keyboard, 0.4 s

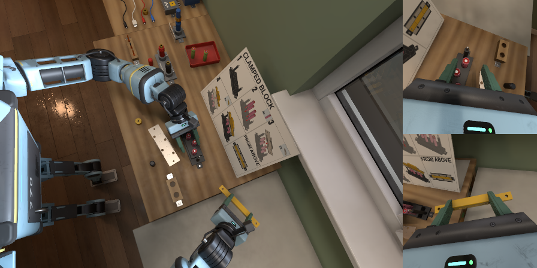R 216 776 -28, 53 66 53, 70 0 -71, 79. L 44 818 196, 34 71 -61, -88 0 -48, 55. Base. Camera 919, 10 95 28, 99 -11 0

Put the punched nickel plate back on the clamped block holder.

R> x10 L> a76 w26 k1 q3 l1 z14
